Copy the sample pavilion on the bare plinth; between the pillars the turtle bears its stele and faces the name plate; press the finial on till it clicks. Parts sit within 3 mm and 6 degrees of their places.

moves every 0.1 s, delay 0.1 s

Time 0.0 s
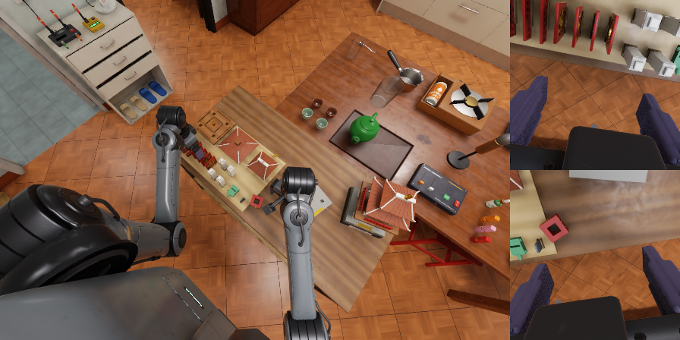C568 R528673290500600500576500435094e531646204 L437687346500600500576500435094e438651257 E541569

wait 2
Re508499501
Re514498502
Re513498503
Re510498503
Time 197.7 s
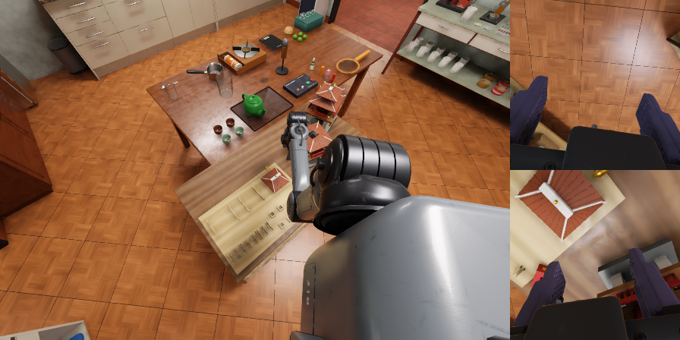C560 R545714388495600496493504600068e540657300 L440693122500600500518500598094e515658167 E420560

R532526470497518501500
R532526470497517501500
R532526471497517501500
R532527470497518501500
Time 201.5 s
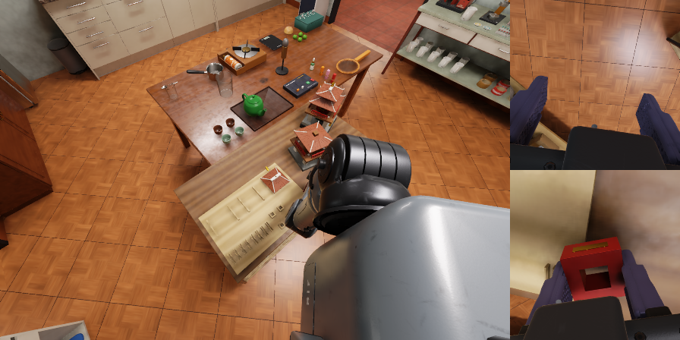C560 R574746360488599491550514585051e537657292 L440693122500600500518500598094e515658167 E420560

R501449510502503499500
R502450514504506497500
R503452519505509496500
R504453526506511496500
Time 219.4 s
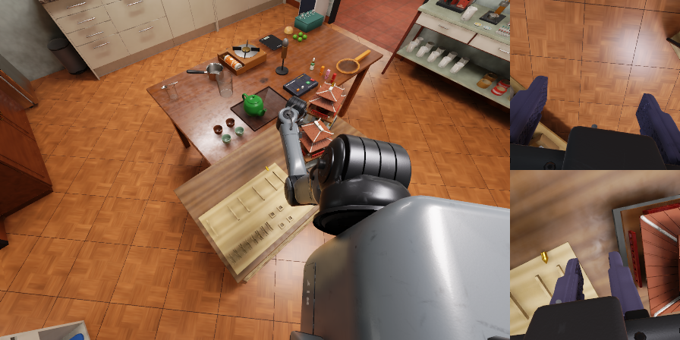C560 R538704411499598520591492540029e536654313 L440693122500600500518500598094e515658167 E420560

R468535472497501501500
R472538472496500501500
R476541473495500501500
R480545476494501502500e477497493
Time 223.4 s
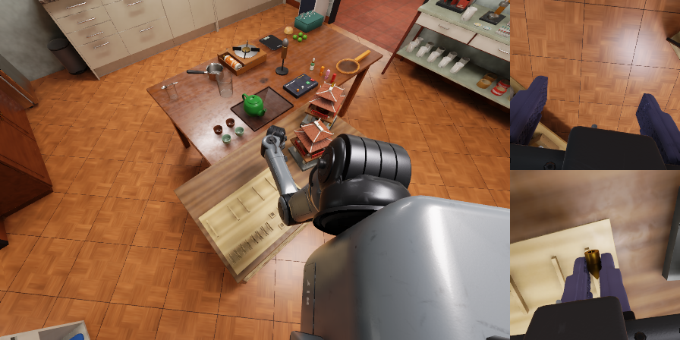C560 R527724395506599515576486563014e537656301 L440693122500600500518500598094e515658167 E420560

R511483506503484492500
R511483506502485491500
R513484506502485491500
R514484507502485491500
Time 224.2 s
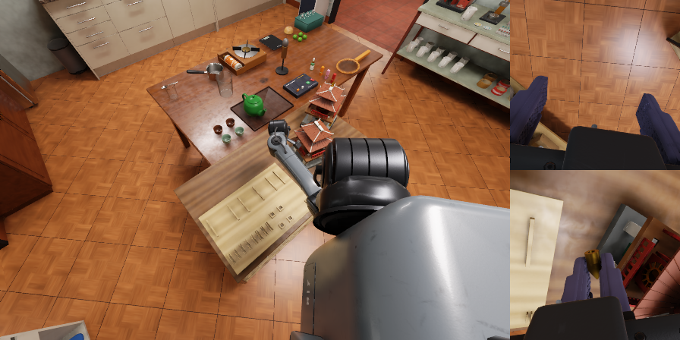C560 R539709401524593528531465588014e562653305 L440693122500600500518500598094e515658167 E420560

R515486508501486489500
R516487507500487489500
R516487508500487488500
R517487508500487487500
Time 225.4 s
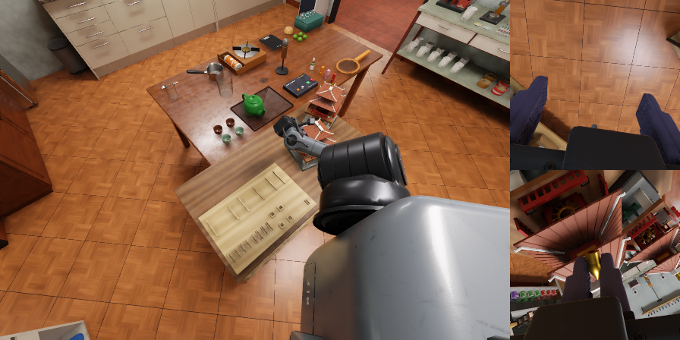C560 R562691412555567550456472585014e593629325 L440693122500600500518500598094e515658167 E420560

R518486508500493483500
R518486508500494483500
R517487508501494483500
R517487508501495483500
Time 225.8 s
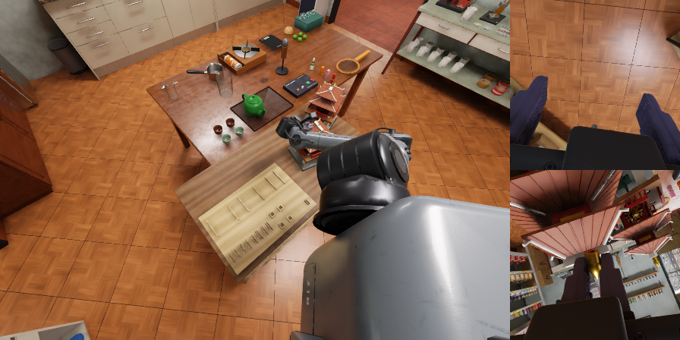C560 R569686415564553556443483580014e596616336 L440693122500600500518500598094e515658167 E420560

R518486508502497483500
R518487508504498483500
R517489508505498483500
R515494507506499486500
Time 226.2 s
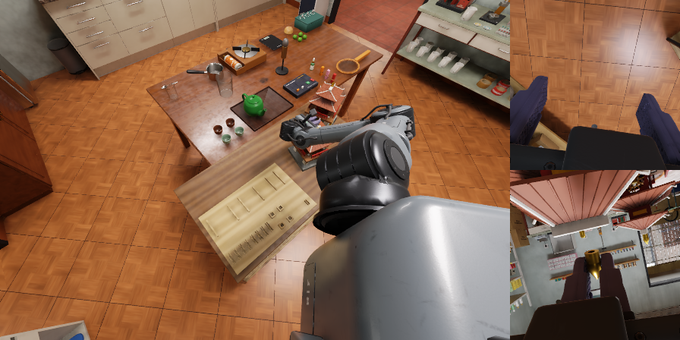C560 R578680419573528562435498576014e593605347 L440693122500600500518500598094e515658167 E420560

R512499505506501489500
R507505503504501494500
R503510502
R501508500
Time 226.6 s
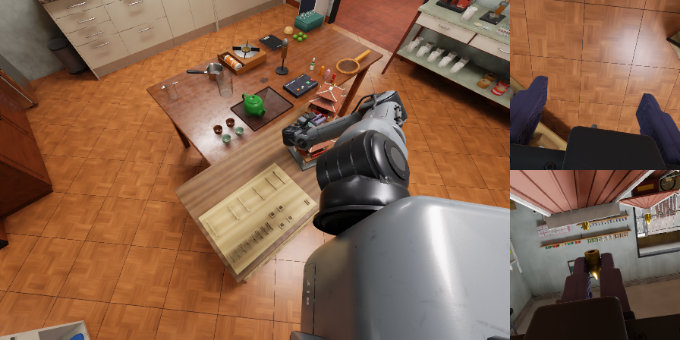C560 R581681421576516563436500577014e587606351 L440693122500600500518500598094e515658167 E420560

hold
R500501500
hold
hold
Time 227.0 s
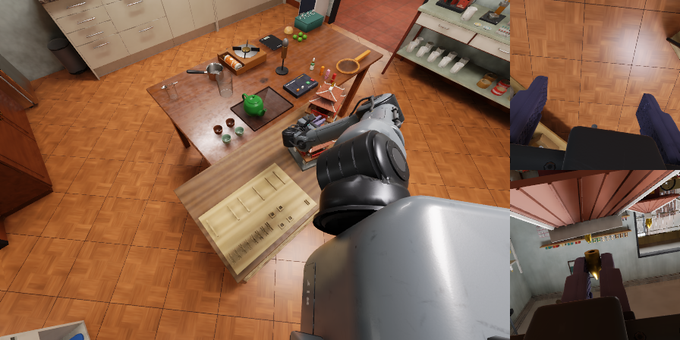C560 R581682420575517563436500577014e587607351 L440693122500600500518500598094e515658167 E420560

hold
R500502500499500502500
R500505499498500503500
R500505499499500502500
R499503500500499501500
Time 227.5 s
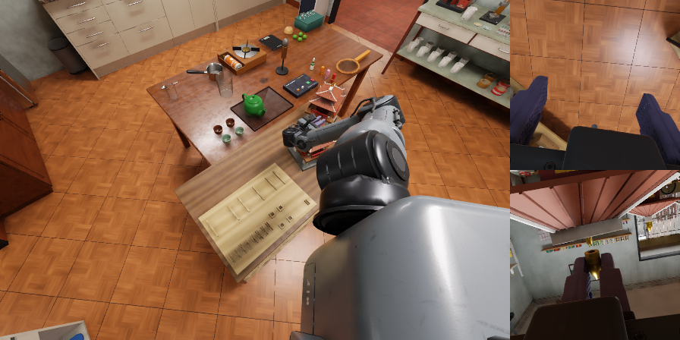C560 R581684420575520563436499577014e588607349 L440693122500600500518500598094e515658167 E420560

R499503500
R500504500
R500504500
R500503500
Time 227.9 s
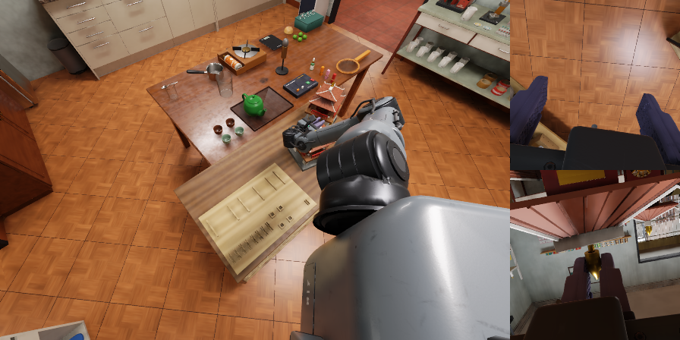C560 R581685420574520564435499576014e588608349 L440693122500600500518500598094e515658167 E420560

hold
hold
hold
R500501500500500500510
hold
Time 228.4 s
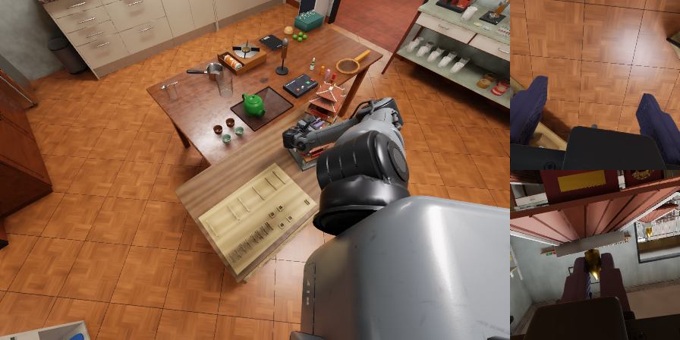C560 R581686420574520564435499576014e588609349 L440693122500600500518500598094e515658167 E420560

R500501500
hold
hold
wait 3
R502494501
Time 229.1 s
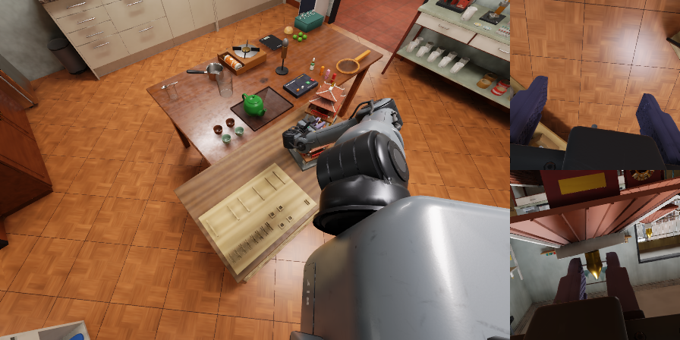C560 R581686420574520564435499576024e587609349 L440693122500600500518500598094e515658167 E420560

R503488503
R504486504
R504487503
R502493502
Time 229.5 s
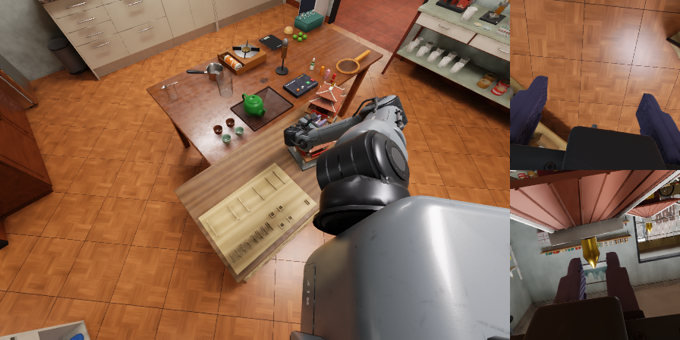C560 R583681422574521564435499576024e590605349 L440693122500600500518500598094e515658167 E420560

R501498501
hold
hold
R500500500500500500476
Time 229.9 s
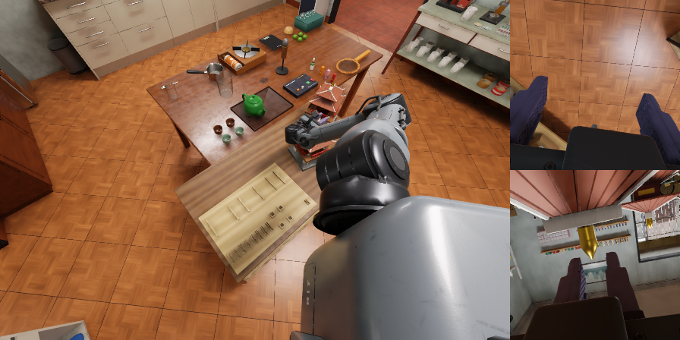C560 R583680422574520564435499576024e591605349 L440693122500600500518500598094e515658167 E420560

hold
hold
hold
hold
hold
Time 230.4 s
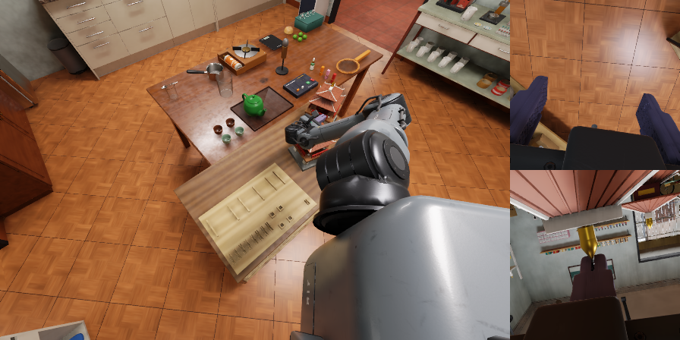C560 R583680422574520564435499576000e591605349 L440693122500600500518500598094e515658167 E420560

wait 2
R500502500
R500505500
R501506498
R501507495
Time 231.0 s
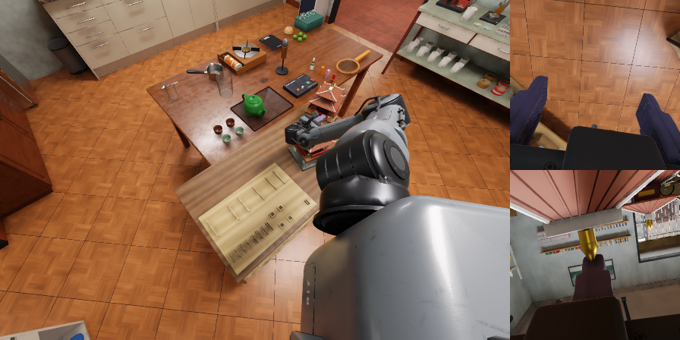C560 R583681422575520564435498576000e590605349 L440693122500600500518500598094e515658167 E420560

R501510493
R501512492
hold
hold
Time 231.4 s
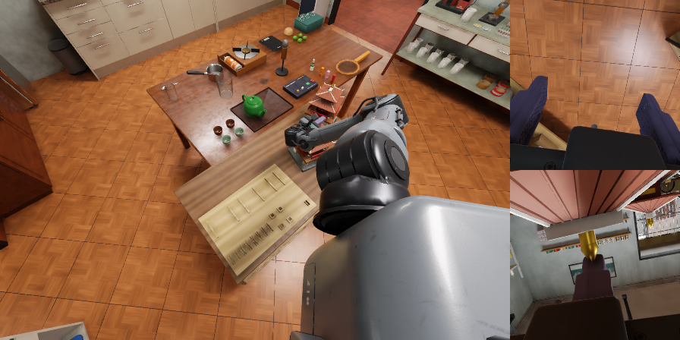C560 R583682421575518564435497576000e589606350 L440694122500600500518500598094e515658167 E420560

R501508495
R500505498
R500501499
R500498500
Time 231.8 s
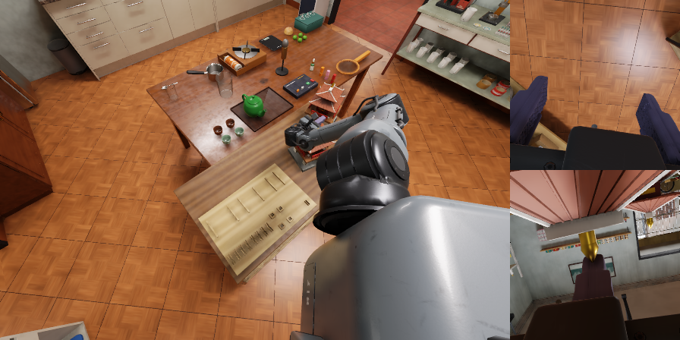C560 R583682421575519564435498576000e590605349 L440693122500600500518500598094e515658167 E420560

R500498501
hold
hold
hold
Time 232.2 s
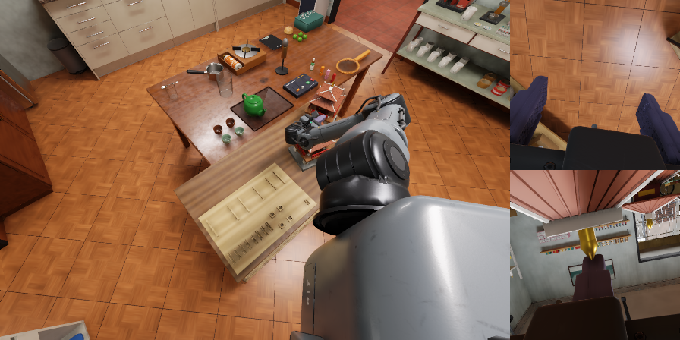C560 R583681422574520564435499576000e590605349 L440693122500600500518500598094e515658167 E420560

R500500500500500500524
hold
hold
hold
hold
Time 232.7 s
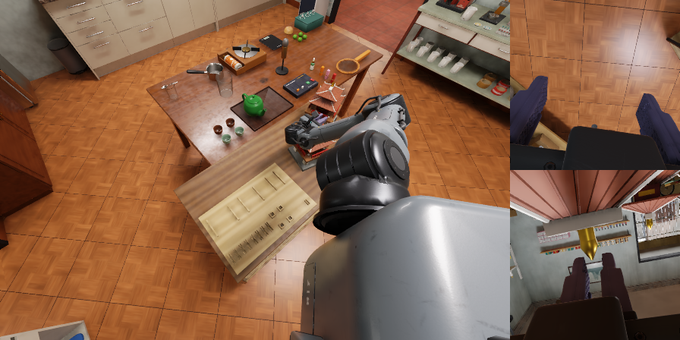C560 R583681422574520564435499576024e590605349 L440693122500600500518500598094e515658167 E420560

hold
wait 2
R498507498
R496513496
R495514496
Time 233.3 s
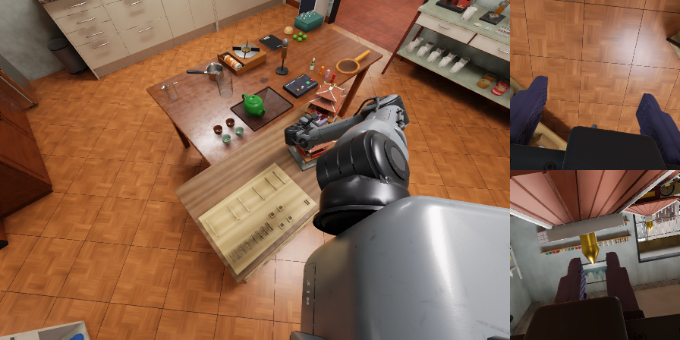C560 R582685421574520564435499576024e589607349 L440693122500600500518500598094e515658167 E420560

R496511497
R498506499
hold
hold
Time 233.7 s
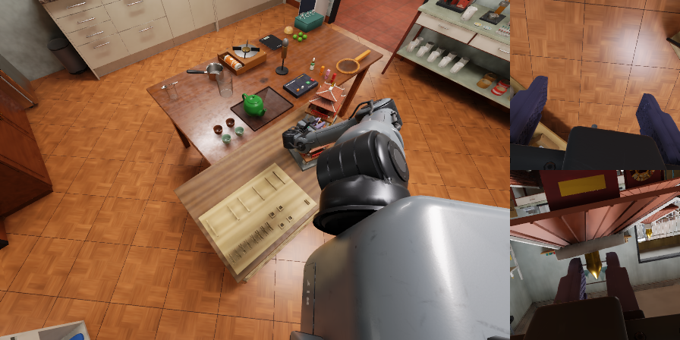C560 R581687420574520564435499576024e587609349 L440693122500600500518500598094e515658167 E420560

hold
R500500500500500500476
hold
hold
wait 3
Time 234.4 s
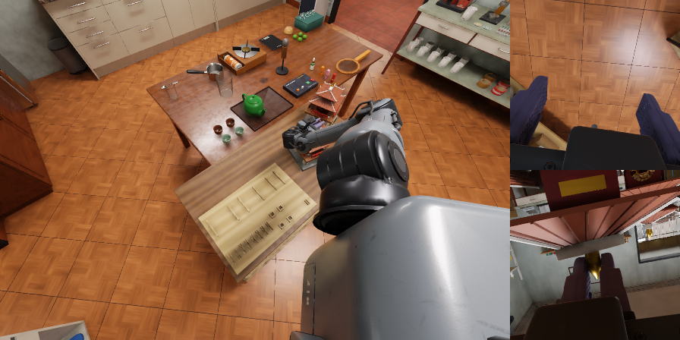C560 R581687420574520564435499576014e587609349 L440693122500600500518500598094e515658167 E420560

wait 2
R500499500
R500497500
hold
R500499500
hold
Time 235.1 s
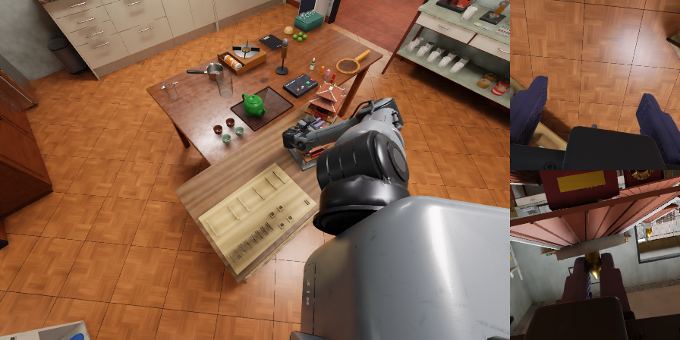C560 R581686420574520564435499576014e588609349 L440693122500600500518500598094e515658167 E420560

hold
R500501500
R500502499
R500502499
R500502500
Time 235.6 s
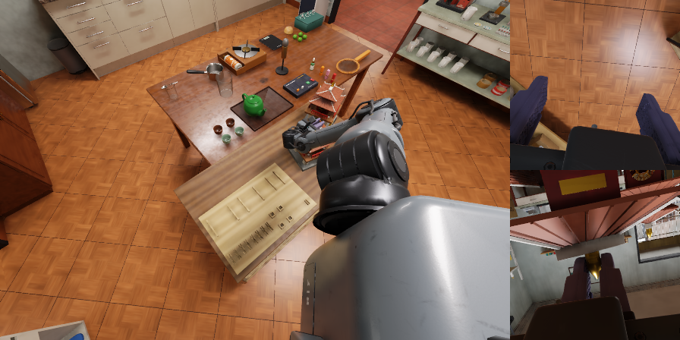C560 R581687420574520564435499576014e587609349 L440693122500600500518500598094e515658167 E420560

hold
hold
R500501500500500500516
hold
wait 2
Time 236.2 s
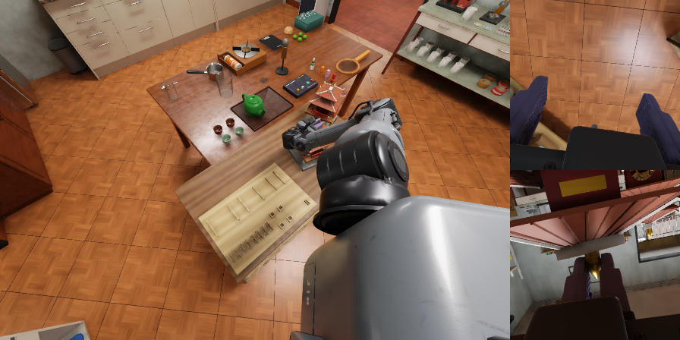C560 R581687420575520564435499576024e587609349 L440693122500600500518500598094e515658167 E420560

hold
hold
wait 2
R500487500
R500474500
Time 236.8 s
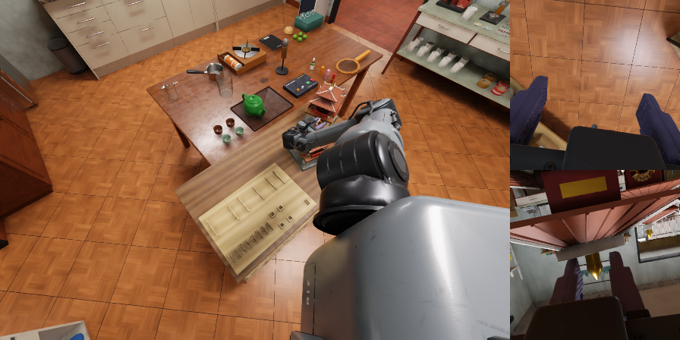C560 R581686420575520564435499576030e588608350 L440693122500600500518500598094e515658167 E420560

R501469501
R500471500
R500482500
R500494500
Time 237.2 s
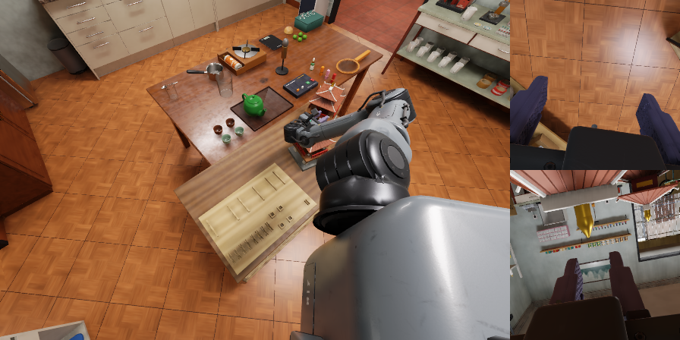C560 R581673420574520564435499576030e593600350 L440693122500600500518500598094e515658167 E420560

hold
hold
R492497506500500500530
R483495513
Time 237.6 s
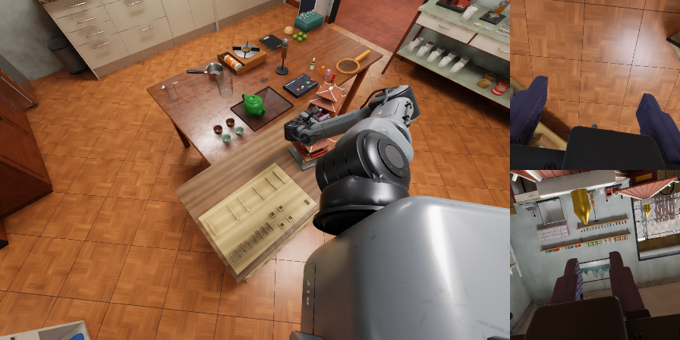C560 R581673420575520564435499576030e592600350 L440693122500600500518500598094e515658167 E420560

R473492520
R467490524
R463489526
R464490525
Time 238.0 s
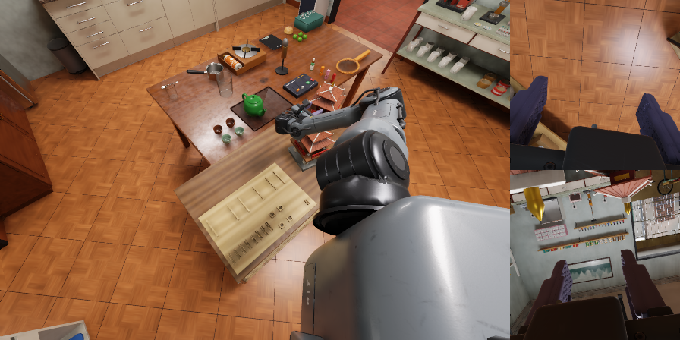C560 R566669431575520563435499576060e584604354 L440693122500600500518500598094e515658167 E420560

R470491521
R479493516
R489496509
hold
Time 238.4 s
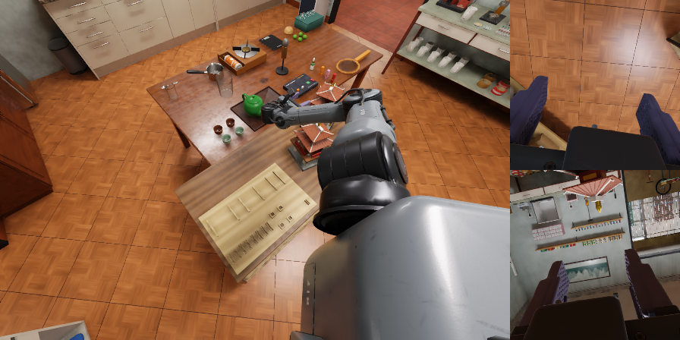C560 R557666438575520563435499576060e576607357 L440693122500600500518500598094e515658167 E420560

hold
hold
hold
hold
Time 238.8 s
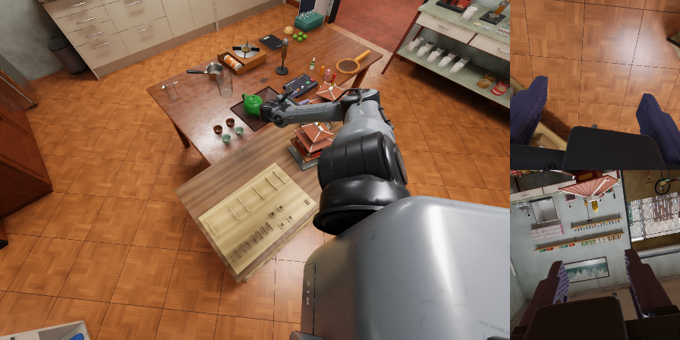C560 R556666438574520564435499576060e576607357 L440693122500600500518500598094e515658167 E420560

hold
hold
hold
hold
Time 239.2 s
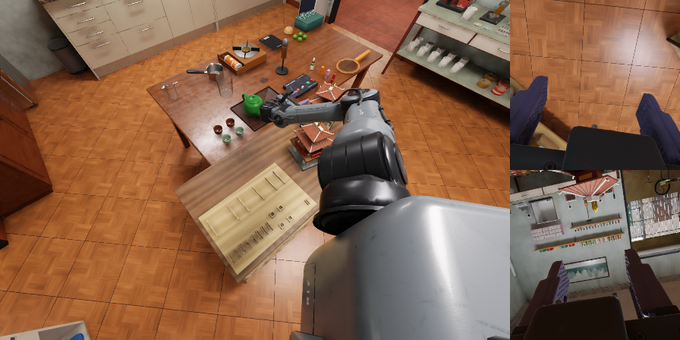C560 R556666438574520564435499576060e576607357 L440693122500600500518500598094e515658167 E420560

hold
hold
hold
hold
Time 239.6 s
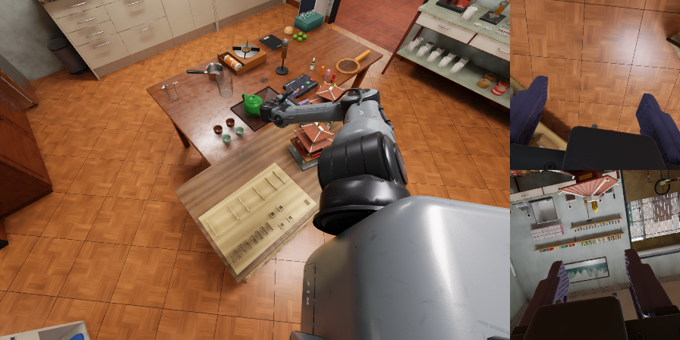C560 R556666438574520564435499576060e576607357 L440693122500600500518500598094e515658167 E420560

done
